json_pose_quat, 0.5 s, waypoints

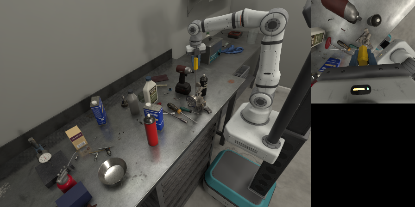R 469 59 316, -6 -2 -100, -74 -67 6, 25. Base. Camera -59 950 853, 56 -53 -64, -74 -67 -10
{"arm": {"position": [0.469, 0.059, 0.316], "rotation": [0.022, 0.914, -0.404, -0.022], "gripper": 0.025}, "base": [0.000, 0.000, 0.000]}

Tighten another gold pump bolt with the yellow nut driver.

{"arm": {"position": [0.465, 0.058, 0.315], "rotation": [0.029, 0.914, -0.404, -0.022], "gripper": 0.015}}
